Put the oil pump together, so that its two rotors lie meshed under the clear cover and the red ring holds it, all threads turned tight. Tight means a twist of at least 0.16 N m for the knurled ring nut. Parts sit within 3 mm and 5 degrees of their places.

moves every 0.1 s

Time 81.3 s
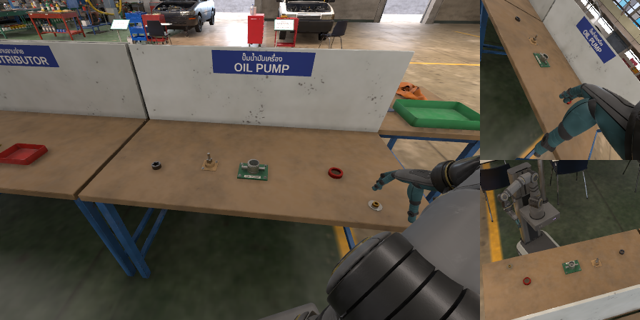C539 R589598330500600500475500597081t513490603i520589604m505590605e532552265

R500500501
hold
Ri501500500
Rm501500500
Ri502500500m502500500
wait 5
B503501497
B512505490
B524510480
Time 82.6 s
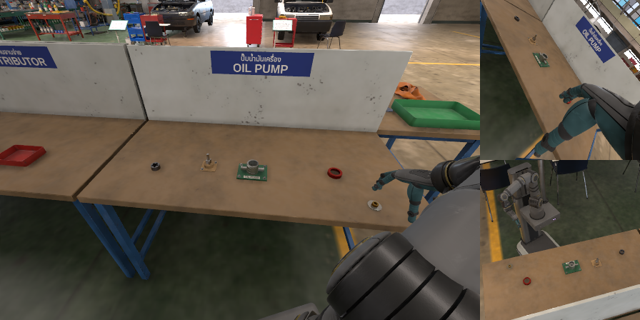C539 R589598330500600500476500597081t513490603i520589604m505590605e531552266

B536514469
B546518461
B553520454
B559522449
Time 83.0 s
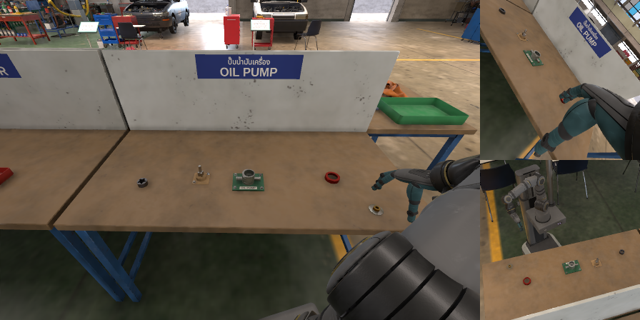C538 R588596334500600500477500597081t513490603i520589604m505590605e530550270

B562523447
B562523447
B559522449
B554520453
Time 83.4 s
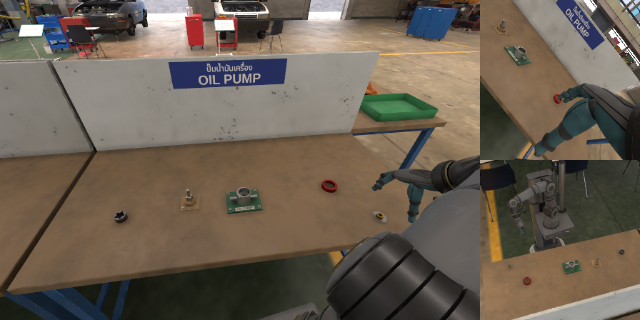C538 R589595335500600500475500597081t513490603i520589604m505590605e531549270

B546518460
B536514468
B525510478
B513505488
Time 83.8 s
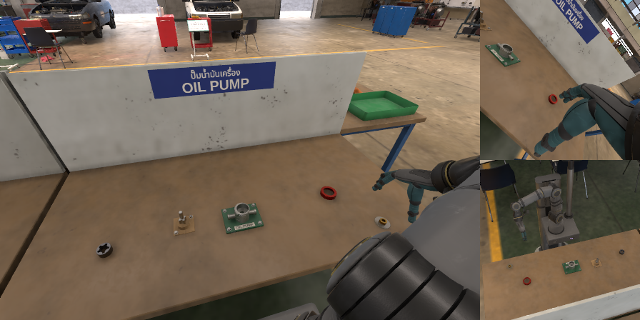C538 R589593332500600500475500597081t513490603i520589604m505590605e533547266

hold
hold
hold
hold
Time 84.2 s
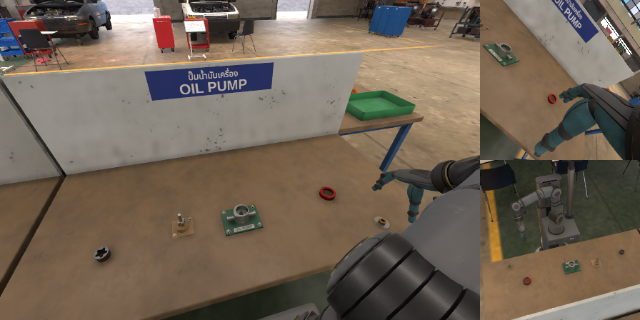C538 R589593331500600500475500597081t513490603i520589604m505590605e532547266

hold
hold
hold
Re497500505
hold
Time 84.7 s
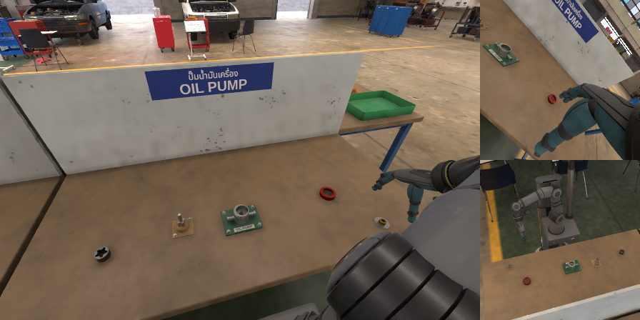C538 R590593334500600500473500596081t513490603i520589604m505590605e534547268

hold
Re496500506
Ri500499500
R494501501500499500500t500506501i500492501m500494500
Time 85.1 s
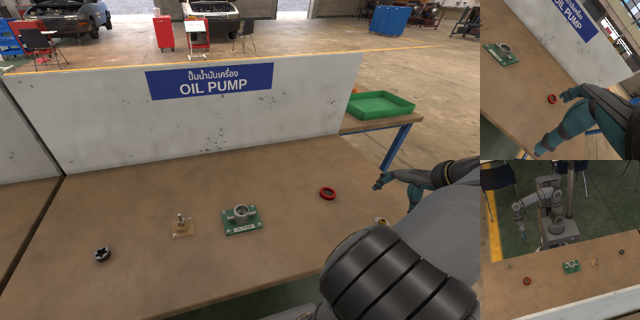C538 R591593334500600500474500596081t513490603i520588604m505590605e533547270

R484503501500498500500t500511501m500488500e486500501
R468506501500496500500t500508501i500493501m500488500e474501497
R453509501500494500500t500505500i500495500m500495500
R440511501500492500500i500499500
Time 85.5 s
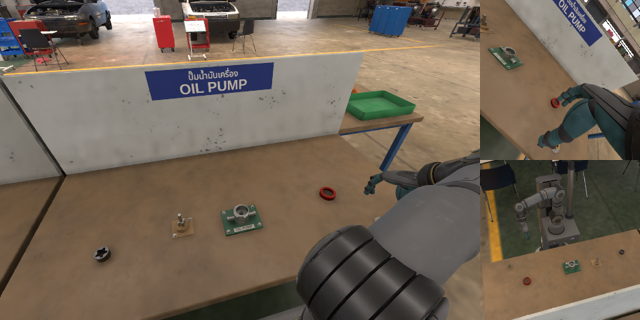C538 R583595334500600500470500595067t513499605i520579606m505578605e527547269

R433512501500491500500t500510501i500495501m500496500
R429513501500491500500t500502500i500498500m500498500
R428513500499491500500t500508500i500496500m500496500e455516479
R427513500499490501500t501514499i500493500m500493499e457518478
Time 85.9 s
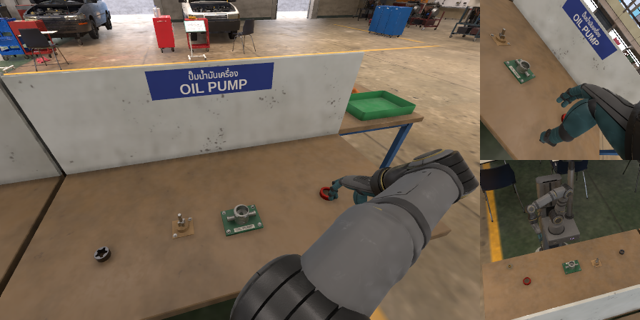C538 R561598334501600500461500592058t513505605i520576606m505576605e512551263

R427514500499490501500t500499500i500501500m500499500e461520477
R428514501500490501500t500493500m500503500e466522474
R428514501500490501500e468524473
R428513501500490501500e467528477
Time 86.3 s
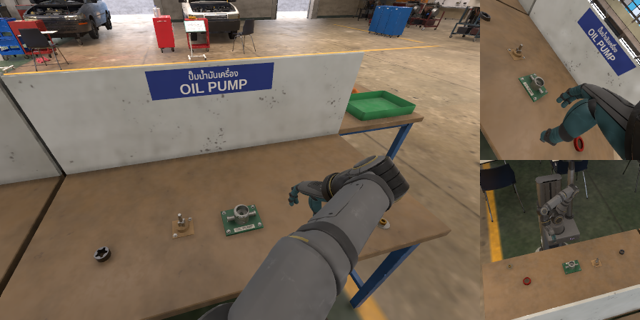C538 R537603334501600500451500587059t513504605i520576606m505576605e500558255

R427513501500491501500e466531481
R427513501500491501500e467533483
R427514501500490501500e472532483
R428514501500490501500e475533484
